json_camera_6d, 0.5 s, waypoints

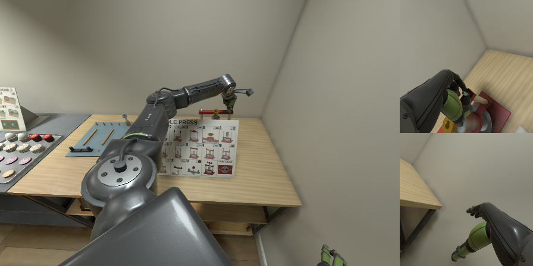R 355 404 408, 46 35 82, 64 -77 -3, 96, tips 15 -12 123, 21 106 124, 4 106 125, -13 107 122, -28 104 102. L 176 -126 774, 1 74 67, -42 61 -67, 3, tips 17 -33 107, 18 -59 108, 7 -44 68, -10 -42 60, -22 -40 54. Base. Head 51 43. Camera 645, 0 -74 -68
{"right": {"position": [0.355, 0.404, 0.408], "rotation": [-0.615, -0.539, 0.576, 0.643, -0.766, -0.030], "gripper": 0.096, "thumb": [0.015, -0.012, 0.123], "index": [0.021, 0.106, 0.124], "middle": [0.004, 0.106, 0.125], "ring": [-0.013, 0.107, 0.122], "little": [-0.028, 0.104, 0.102]}, "left": {"position": [0.176, -0.126, 0.774], "rotation": [0.906, 0.277, -0.321, -0.423, 0.611, -0.669], "gripper": 0.003, "thumb": [0.017, -0.033, 0.107], "index": [0.018, -0.059, 0.108], "middle": [0.007, -0.044, 0.068], "ring": [-0.010, -0.042, 0.060], "little": [-0.022, -0.040, 0.054]}, "base": [0.000, 0.000, 0.000], "head": [0.895, 0.742]}

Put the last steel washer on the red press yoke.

{"right": {"position": [0.355, 0.404, 0.408], "rotation": [-0.615, -0.539, 0.576, 0.642, -0.766, -0.030], "gripper": 0.096, "thumb": [0.015, -0.012, 0.123], "index": [0.021, 0.106, 0.124], "middle": [0.004, 0.106, 0.125], "ring": [-0.013, 0.107, 0.122], "little": [-0.028, 0.104, 0.102]}, "left": {"position": [0.176, -0.127, 0.773], "rotation": [0.906, 0.276, -0.322, -0.424, 0.612, -0.668], "gripper": 0.007, "thumb": [0.017, -0.030, 0.107], "index": [0.018, -0.062, 0.108], "middle": [0.007, -0.044, 0.067], "ring": [-0.010, -0.042, 0.060], "little": [-0.021, -0.040, 0.054]}, "base": [0.000, 0.000, 0.000], "head": [0.892, 0.741]}
